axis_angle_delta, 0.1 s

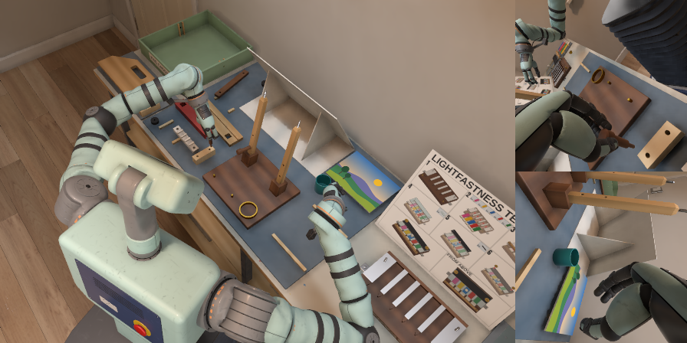R 523 -267 163, 51 -39 -77, 70 71 11, 33, tips 13 17 104, 18 62 106, 3 62 105. L 542 213 133, 10 2 -99, 39 92 5, 10, tips 14 -28 104, 18 -50 105, 2 -50 105. Base. Camera -150 -394 1192, 50 30 -81, 53 -85 1

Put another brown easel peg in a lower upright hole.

right position: 0.0 0.0 0.0; gripper: 3.3; thumb: 0.0 -0.1 0.0; index: 0.0 0.0 0.0; middle: 0.0 0.0 0.0
left position: -2.3 -2.8 0.1; rotation: 0.14 -0.83 -0.55 11.9; gripper: 0.0; thumb: 0.0 -1.2 -0.4; index: -0.1 0.5 -0.1; middle: 0.1 0.5 -0.2
base: 0.0 0.0 0.0
